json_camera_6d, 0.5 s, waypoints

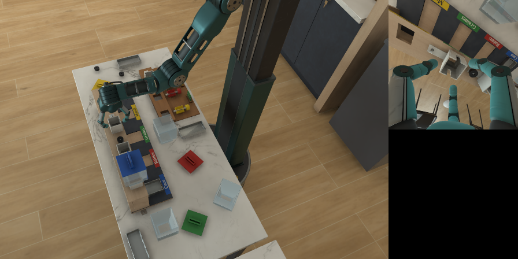R -340 -48 1372, -5 56 83, 40 77 -49, 72, tips 0 -44 152, 38 22 152, -39 22 152. Base. Camera 1347, 6 -55 -83
{"arm": {"position": [-0.340, -0.048, 1.372], "rotation": [0.915, -0.304, 0.264, 0.399, 0.772, -0.494], "gripper": 0.072, "thumb": [0.000, -0.044, 0.152], "index": [0.038, 0.022, 0.152], "middle": [-0.039, 0.022, 0.152]}, "base": [0.000, 0.000, 0.000]}

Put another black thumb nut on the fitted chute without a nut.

{"arm": {"position": [-0.358, -0.130, 1.403], "rotation": [0.897, -0.338, 0.286, 0.439, 0.758, -0.482], "gripper": 0.050, "thumb": [0.000, -0.035, 0.152], "index": [0.030, 0.017, 0.152], "middle": [-0.031, 0.017, 0.152]}, "base": [0.000, 0.000, 0.000]}
